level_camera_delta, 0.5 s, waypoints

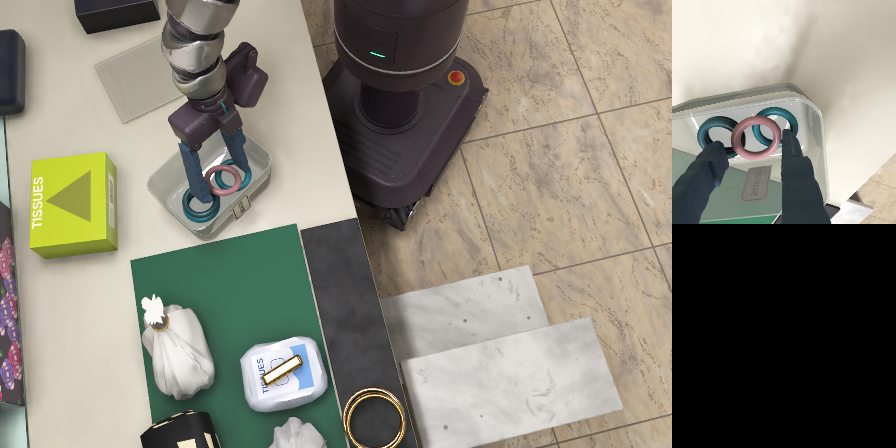R -190 1111 522, 11 98 -18, 69 6 72, 74. Camera 1876, -1 94 35, 100 1 0

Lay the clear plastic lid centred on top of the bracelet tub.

R488413520501495502471
